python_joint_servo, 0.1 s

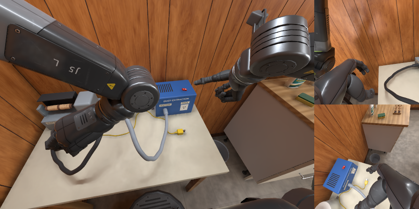R joints 124 67 -94 138 -92 96 -5, 370 -243 1203, 56 46 -69, 6 -85 -52, 96, tips 15 -12 123, 23 104 125, 6 107 125, -10 40 70, -21 38 63. L joints 142 4 -122 121 -44 106 23, 259 161 1175, 15 38 -91, 41 -86 -30, 50, tips 15 -14 124, 24 -79 125, 6 -80 125, -10 -40 66, -22 -39 60. Torso joints 371. Base. Head -9 46. Camera 72 -15 1464, 69 -11 -72, -16 -99 0
right.servo_j([2.157, 1.170, -1.641, 2.400, -1.606, 1.681, -0.088])
right.gripper.move(0.096)
right.move_thumb(0.015, -0.012, 0.123)
right.move_index(0.023, 0.104, 0.125)
right.move_middle(0.006, 0.107, 0.125)
right.move_ring(-0.010, 0.040, 0.070)
right.move_little(-0.021, 0.038, 0.063)
left.servo_j([2.477, 0.075, -2.132, 2.120, -0.766, 1.854, 0.400])
left.gripper.move(0.050)
left.move_thumb(0.015, -0.014, 0.124)
left.move_index(0.024, -0.079, 0.125)
left.move_middle(0.006, -0.080, 0.125)
left.move_ring(-0.010, -0.040, 0.066)
left.move_little(-0.022, -0.039, 0.060)
torso.move(0.371)
base.move(0.000, 0.000, 0.000)
head.move(-0.159, 0.800)

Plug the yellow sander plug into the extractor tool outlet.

right.servo_j([2.151, 1.167, -1.645, 2.400, -1.615, 1.680, -0.077])
right.gripper.move(0.094)
right.move_thumb(0.015, -0.004, 0.124)
right.move_index(0.023, 0.100, 0.125)
right.move_middle(0.006, 0.102, 0.125)
right.move_ring(-0.010, 0.041, 0.066)
right.move_little(-0.021, 0.039, 0.060)
left.move_thumb(0.015, -0.015, 0.124)
left.move_middle(0.007, -0.080, 0.125)
left.move_ring(-0.010, -0.041, 0.065)
left.move_little(-0.021, -0.039, 0.059)
base.move(0.000, 0.000, -0.001)
